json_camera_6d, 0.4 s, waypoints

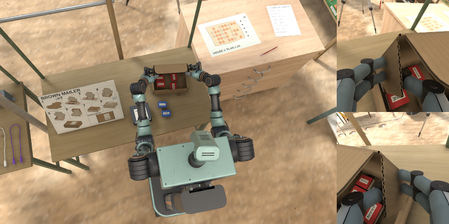R 115 -277 1635, -60 -41 69, 79 -43 44, 0, tips 0 -1 142, 12 14 146, -12 17 145. L -89 -254 1615, 35 -52 78, 94 23 -26, 1, tips 0 1 142, 12 -17 146, -12 -16 144. Base. Camera 1601, 6 -32 -95
{"right": {"position": [0.115, -0.277, 1.635], "rotation": [-0.118, -0.806, -0.580, 0.791, -0.430, 0.435], "gripper": 0.000, "thumb": [0.000, -0.001, 0.142], "index": [0.012, 0.014, 0.146], "middle": [-0.012, 0.017, 0.145]}, "left": {"position": [-0.089, -0.254, 1.615], "rotation": [0.044, -0.822, -0.568, 0.937, 0.232, -0.263], "gripper": 0.001, "thumb": [0.000, 0.001, 0.142], "index": [0.012, -0.017, 0.146], "middle": [-0.012, -0.016, 0.144]}, "base": [0.000, 0.000, 0.000]}

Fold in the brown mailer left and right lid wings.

{"right": {"position": [0.112, -0.276, 1.635], "rotation": [-0.118, -0.806, -0.580, 0.784, -0.434, 0.444], "gripper": 0.004, "thumb": [0.000, -0.003, 0.142], "index": [0.012, 0.016, 0.146], "middle": [-0.012, 0.019, 0.145]}, "left": {"position": [-0.085, -0.255, 1.616], "rotation": [0.046, -0.822, -0.568, 0.932, 0.240, -0.273], "gripper": 0.005, "thumb": [0.000, 0.003, 0.142], "index": [0.012, -0.019, 0.146], "middle": [-0.012, -0.018, 0.144]}, "base": [0.000, 0.000, 0.000]}
